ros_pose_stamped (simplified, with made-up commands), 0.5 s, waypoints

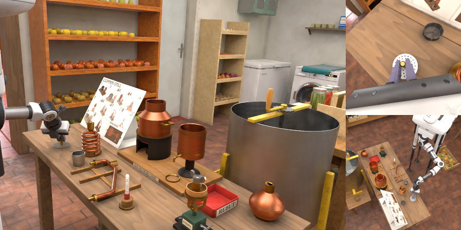R 840 244 39, 60 20 -78, 33 -94 1, 13. Base. Camera -240 -615 567, 92 28 -28, 31 -95 6
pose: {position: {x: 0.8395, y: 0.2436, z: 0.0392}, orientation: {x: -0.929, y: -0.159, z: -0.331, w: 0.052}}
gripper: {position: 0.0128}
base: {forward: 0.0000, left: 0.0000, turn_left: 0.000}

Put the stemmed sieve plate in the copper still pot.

pose: {position: {x: 0.8874, y: 0.1228, z: 0.1979}, orientation: {x: -0.939, y: -0.074, z: -0.334, w: 0.022}}
gripper: {position: 0.0009}
base: {forward: 0.0001, left: 0.0002, turn_left: 0.000}
